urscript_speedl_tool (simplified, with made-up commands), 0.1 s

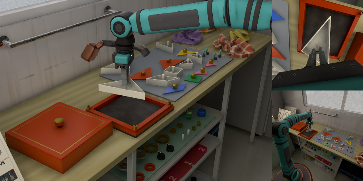R -38 588 1219, 1 100 0, -22 0 -98, 11. Base. Camera 1507, 0 46 89, 100 -1 0

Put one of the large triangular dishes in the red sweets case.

speedl(in_tool([0.031, 0.195, 0.019, 0.00, -0.01, 0.50]), a=5)
rq_move(255)
set_base([0.000, 0.000, 0.00])
